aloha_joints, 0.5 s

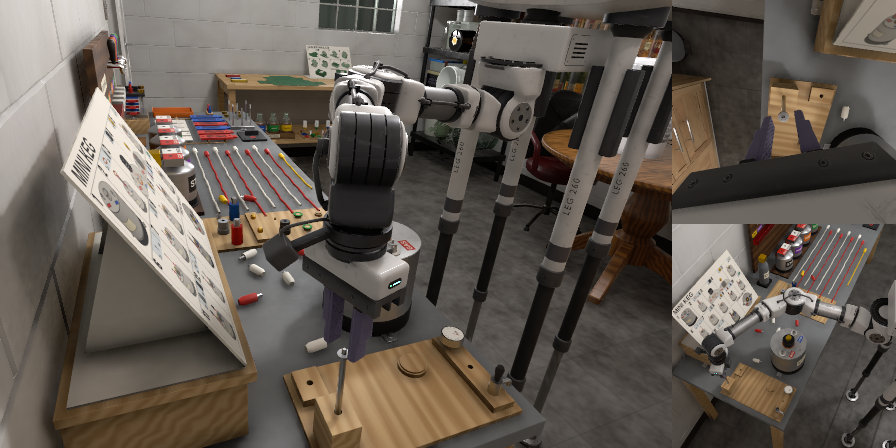R joints 10 97 -93 63 97 -90 48, 842 244 186, 1 0 -100, 9 -100 0, 30. Torso joints 657. Base. Camera 1104 533 518, -57 -70 -43, -80 60 7
[0.168, 1.696, -1.622, 1.105, 1.698, -1.573, 0.840, 0.27, 0.657, 0.000, 0.000, 0.000]

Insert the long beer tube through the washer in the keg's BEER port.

[0.169, 1.675, -1.626, 1.108, 1.686, -1.558, 0.840, 0.20, 0.657, 0.000, 0.000, 0.000]
